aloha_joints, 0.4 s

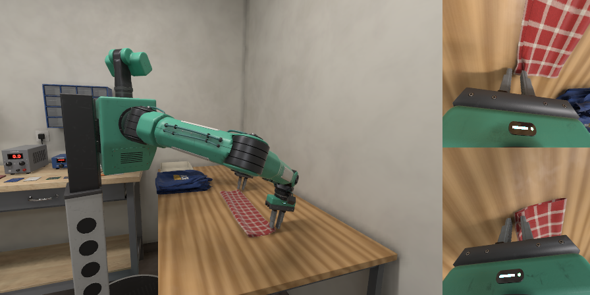R joints 71 64 -94 87 -90 77 -48, 534 -469 29, -20 6 -98, -92 34 21, 20. L joints 77 -10 -105 29 99 -83 -71, 698 -36 29, -20 6 -98, -92 33 21, 20. Torso joints 681. Base. Camera -98 -1018 477, 54 83 -15, 84 -55 1
[1.340, -0.172, -1.835, 0.499, 1.734, -1.454, -1.241, 0.18, 1.235, 1.125, -1.644, 1.518, -1.564, 1.342, -0.838, 0.18, 0.681, 0.000, 0.000, 0.000]

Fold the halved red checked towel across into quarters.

[1.436, -0.065, -1.881, 0.773, 1.716, -1.307, -1.080, 0.18, 1.293, 1.192, -1.654, 1.636, -1.664, 1.267, -0.763, 0.18, 0.681, 0.000, 0.000, -0.001]
